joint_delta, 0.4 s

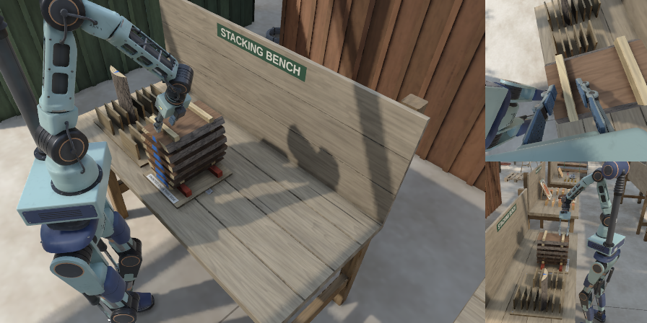R joints -40 13 -23 128 40 58 -135, 295 231 309, -28 41 -87, 82 57 0, 49. Torso joints 449. Base. Camera 406 -865 1144, 11 72 -69, 99 -14 1

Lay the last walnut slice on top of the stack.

R464473512451446514608500
